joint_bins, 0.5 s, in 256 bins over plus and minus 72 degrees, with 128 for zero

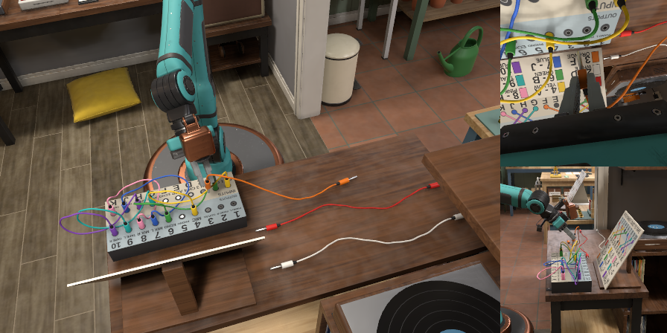R joints -5 -28 130 24 41 -35, 498 98 955, 59 32 -74, -46 89 1, 12. Camera 1148 280 1726, -67 -7 -74, -5 100 -6

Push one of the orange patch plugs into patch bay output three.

126 126 140 136 101 127 0
